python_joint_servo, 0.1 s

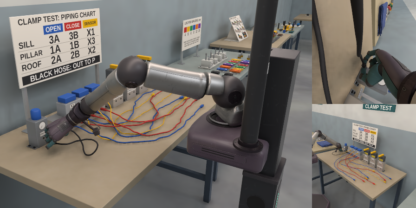R joints -42 75 -47 76 -52 -49 8, 723 230 27, 72 -8 -69, 1 99 -11, 1, tips 19 37 106, 22 60 108, 6 45 63, -11 43 55, -23 42 51. Torso joints 742. Base. Camera -227 1044 671, 45 -81 -37, -87 -49 2
arm.servo_j([-0.735, 1.315, -0.829, 1.334, -0.904, -0.852, 0.137])
arm.gripper.move(0.001)
arm.move_thumb(0.019, 0.037, 0.106)
arm.move_index(0.022, 0.060, 0.108)
arm.move_middle(0.006, 0.045, 0.063)
arm.move_ring(-0.011, 0.043, 0.055)
arm.move_little(-0.023, 0.042, 0.051)
torso.move(0.742)
base.move(0.000, 0.000, 0.000)

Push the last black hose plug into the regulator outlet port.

arm.servo_j([-0.731, 1.317, -0.829, 1.327, -0.908, -0.850, 0.141])
arm.gripper.move(0.000)
arm.move_thumb(0.020, 0.043, 0.103)
arm.move_index(0.019, 0.053, 0.104)
arm.move_middle(0.006, 0.045, 0.062)
arm.move_little(-0.022, 0.042, 0.051)
